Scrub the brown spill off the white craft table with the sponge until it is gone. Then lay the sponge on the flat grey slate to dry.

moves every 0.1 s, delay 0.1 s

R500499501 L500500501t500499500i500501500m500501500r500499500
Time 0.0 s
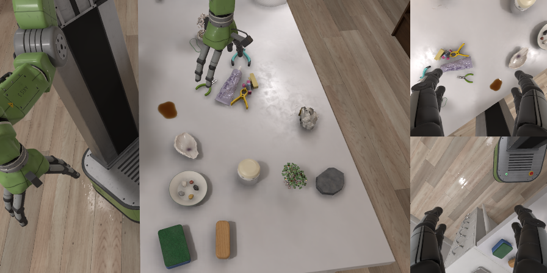C556 R407679330500600500562500579126t518426647i518574647m482574647r482426647e403636404 L509669422500600500438500421126t518574647i518426647m482426647r482574647e464631480

L498499496500501500500t500494500i500506500m500506500r500494500
L495499487499502500500t500488500i500512500m500512500r500488500e503498495
L492498475498504499500t500489500i500512500m500512500r500488500e506495491
R499500500 L489496463496506499500t500491500i500511500m500511500r500489500e508496485
L486496455496507499500t500494500i500511500m500511500r500489500
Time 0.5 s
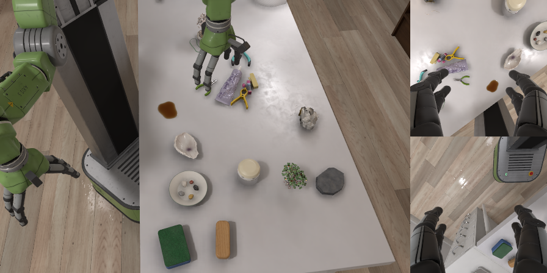C556 R407678330500600500562500579126t518426647i518574647m482574647r482426647e403635404 L507669415501600499435499424108t518562647i518438647m482438647r482562647e466630478

L484496450495508498500t500495500i500511500m500511500r500489500
L483495447495509498500t500495500i500509500m500509500r500491500
L483495446495509498500t500493500i500504500m500504500r500496500
L484494446494508498500t500492500i500503500m500503500r500497500
L483494446494508498500t500499500i500508500m500508500r500492500
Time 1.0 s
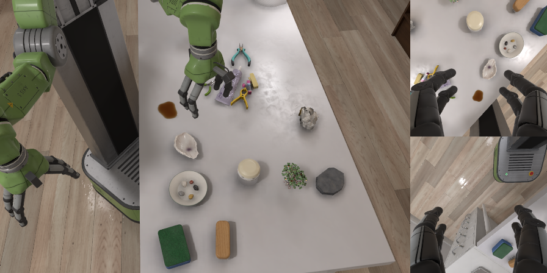C556 R407679330500600500562500579126t518426647i518574647m482574647r482426647e403635404 L499667387503600492424497435086t518553647i518450647m482450647r482550647e471629462

L483495447494509498500t500488500i500526497m500526497r500474497
L483495447494509498500t500499500i500500499m500500499r500500499
L483495447494509497500t500498500i500493500m500493500r500507500
L483494447495509497500i500486501m500486501
L484494447495508497500
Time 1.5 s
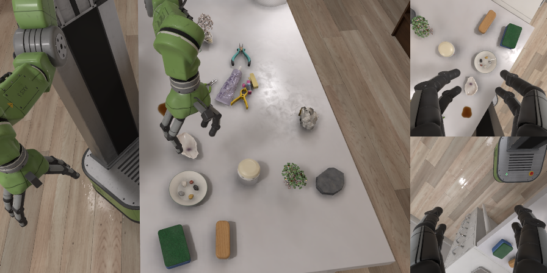C556 R406679330500600500562500579126t518426647i518574647m482574647r482426647e403635405 L491665357506598484414497448076t518547647i518456647m482456647r482544647e472627442

L484494446494508497500
L484495447494509497500
L484495447494509497500
L485494450494508497500
L486494455495507497500
